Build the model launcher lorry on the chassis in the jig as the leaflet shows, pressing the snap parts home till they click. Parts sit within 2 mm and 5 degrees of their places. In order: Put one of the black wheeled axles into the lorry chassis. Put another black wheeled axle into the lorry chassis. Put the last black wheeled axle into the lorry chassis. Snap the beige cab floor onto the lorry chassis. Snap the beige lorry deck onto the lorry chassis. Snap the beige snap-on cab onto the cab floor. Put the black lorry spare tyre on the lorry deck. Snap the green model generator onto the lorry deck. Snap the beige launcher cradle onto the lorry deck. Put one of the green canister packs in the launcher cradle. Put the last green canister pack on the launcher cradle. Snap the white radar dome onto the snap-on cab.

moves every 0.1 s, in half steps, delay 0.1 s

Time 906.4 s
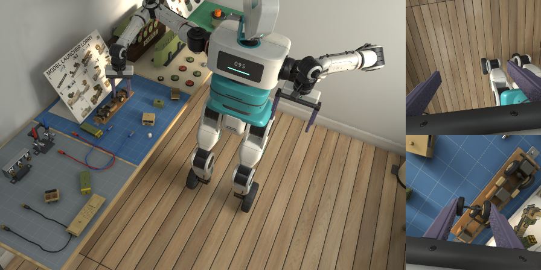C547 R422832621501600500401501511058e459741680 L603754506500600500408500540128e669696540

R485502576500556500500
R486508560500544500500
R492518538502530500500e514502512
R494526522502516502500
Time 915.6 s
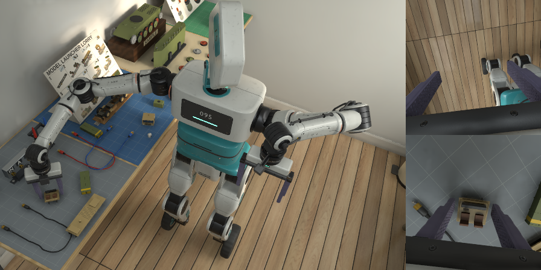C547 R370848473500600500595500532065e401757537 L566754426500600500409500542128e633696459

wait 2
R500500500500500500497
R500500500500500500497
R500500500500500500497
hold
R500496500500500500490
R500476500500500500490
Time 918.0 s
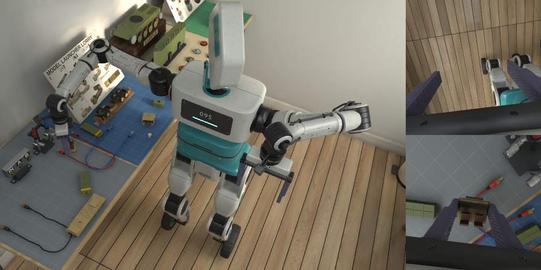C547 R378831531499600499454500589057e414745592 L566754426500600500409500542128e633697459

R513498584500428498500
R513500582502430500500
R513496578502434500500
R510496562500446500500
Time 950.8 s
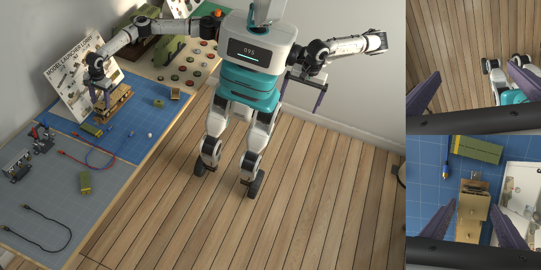C547 R402828594500600500409500542067e447752653 L615754532500600500408500540128e682696566

R538462522500496500500
R560482534500496498500
R576502541500494498500
R584518545502494498500
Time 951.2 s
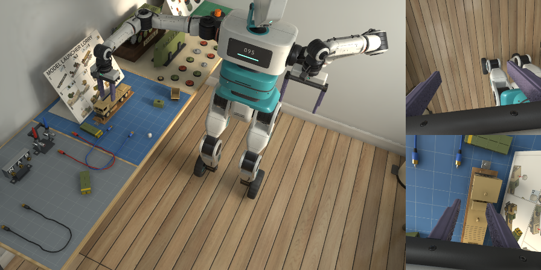C547 R416823602499600500407499538049e449749667 L615754532500600500408500540128e682696566

R584530547502494498500
R584538547500494498500
R582542545500494498500
R576544541500494498500
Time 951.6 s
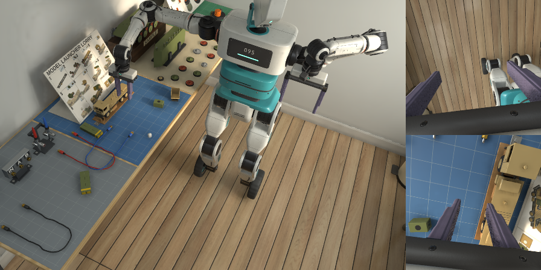C547 R434831612499600500406499534049e453747681 L615754532500600500408500540128e682696566

R558538532
R540528522500498496500
R520514512
R506504504
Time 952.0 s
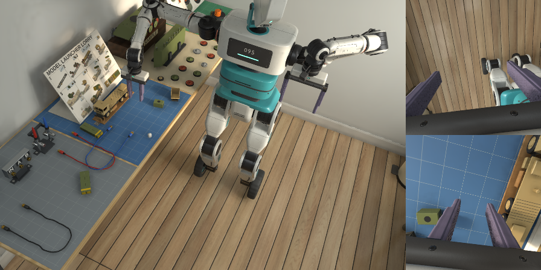C547 R441836616500600500405500532049e456745686 L615754532500600500408500540128e682696566

hold
hold
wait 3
R500500498
hold
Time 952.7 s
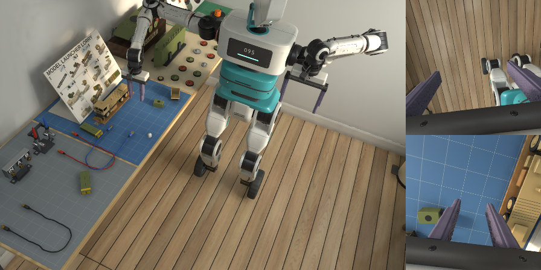C547 R441836616500600500405500532049e456746686 L615754532500600500408500540128e682696566

hold
hold
B498500500
B489500500
B476500499
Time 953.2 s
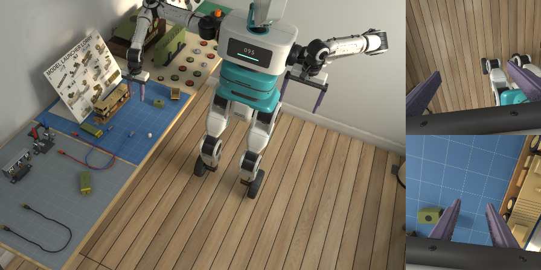C547 R442837618501600500405500532049e456746687 L616755534500600500408500540128e682696568

B463500499
B453500499
B445500499
B441500499
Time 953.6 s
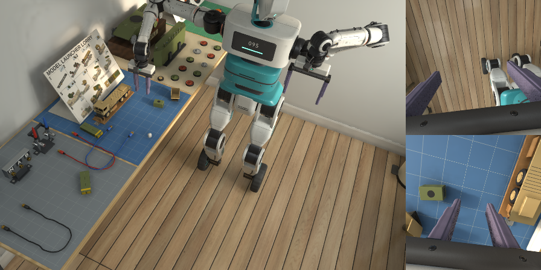C547 R450836636500600500405500533049e464746706 L623754552500600500409500540128e690696585

R500500502 B439500499
B439500499
B442500499
B449500499
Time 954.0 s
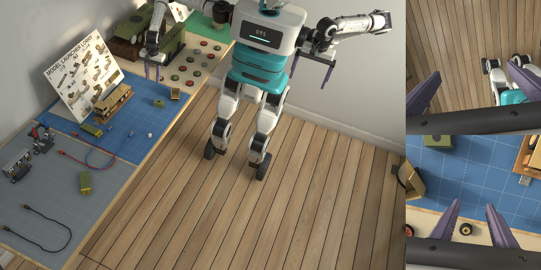C547 R462836664500600500406500533049e476746731 L636754579500600500409500541128e701696610

B457500499
B467500499
B479500500
B492500500
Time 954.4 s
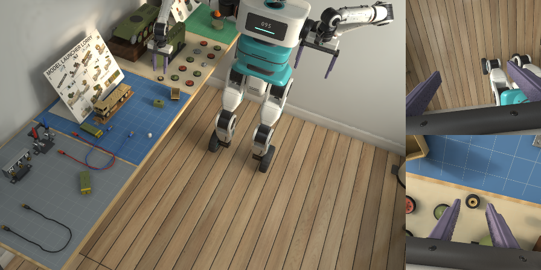C547 R467836677500600500406500533049e482745746 L641754591500600500409500541128e707696624

hold
hold
hold
hold
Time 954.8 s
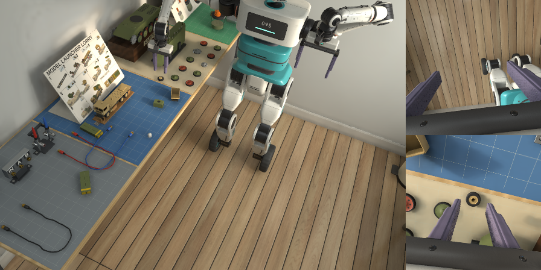C547 R467836676500600500406500533049e482746746 L640754590500600500409500541128e707696624

hold
hold
R500520500
R500542502
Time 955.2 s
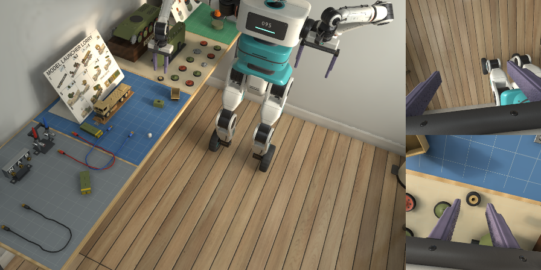C547 R467840676500600500406500533049e482746745 L640754590500600500409500541128e707696624

R500554502
R500556502
R500544500
R500528500
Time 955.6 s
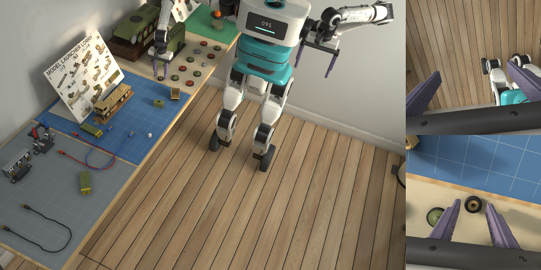C547 R467850676501600500406500533049e480748742 L640754590500600500409500541128e707696624

R500514500
hold
hold
R500498500500500500483
hold
